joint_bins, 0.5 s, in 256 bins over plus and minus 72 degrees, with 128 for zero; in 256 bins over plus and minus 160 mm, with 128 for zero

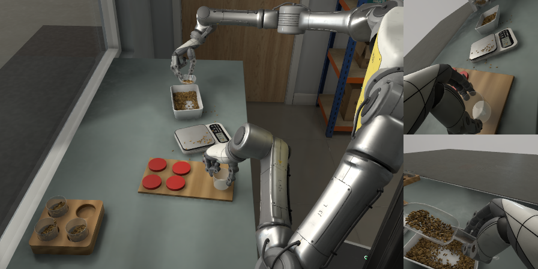R joints 58 46 -46 51 110 -63 -17, 771 -304 109, -27 47 -84, 88 47 -2, 15, tips 16 35 134, 26 66 135, 7 66 134, -11 47 60. L joints 18 46 -52 139 14 -81 51, 462 145 61, 0 0 -100, -92 39 -1, 46, tips 13 -17 134, 26 -80 136, 7 -79 135, -11 -44 62. Torso joints 727. Base. Camera 210 951 863, 29 -74 -61, -93 -36 0

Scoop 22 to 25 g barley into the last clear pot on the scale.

133 135 115 144 109 141 127 1 128 128 128 128 128 128 128 128 128 128 128 128 150 112 127 119 136 110 136 77 128 128 128 128 128 128 128 128 128 128 127 126 127 128 128 128
